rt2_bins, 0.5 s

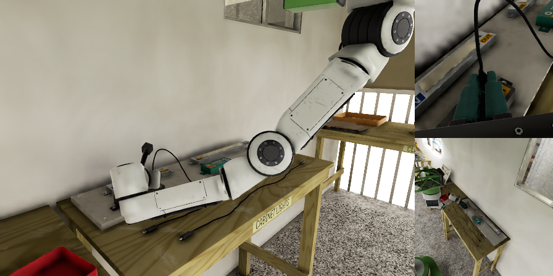R 860 231 70, 53 -75 -40, -81 -58 0, 11. Base. Camera 245 740 416, 59 -77 -26, -79 -61 0

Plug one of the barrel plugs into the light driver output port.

0 128 129 131 127 127 129 255 128 128 128
